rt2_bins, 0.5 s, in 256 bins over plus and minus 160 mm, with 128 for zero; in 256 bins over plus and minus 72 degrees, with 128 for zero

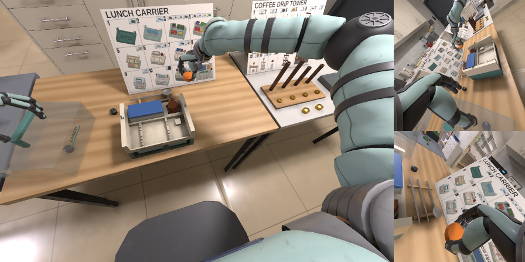R 643 -144 124, 1 0 -100, 84 54 1, 37, tips 13 13 104, 18 62 105, 3 63 105. L 449 282 213, 0 0 -100, -67 74 0, 61, tips 13 -3 104, 18 -76 105, 3 -76 106. Base. Camera 180 -22 509, 47 -19 -86, -28 -96 6

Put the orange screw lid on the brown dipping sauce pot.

0 60 181 137 128 128 153 185 128 128 128 128 128 128 128 128 128 128 128 128 128 128 128 64 128 128 128 128 128 128 128 128 128 128 128 128
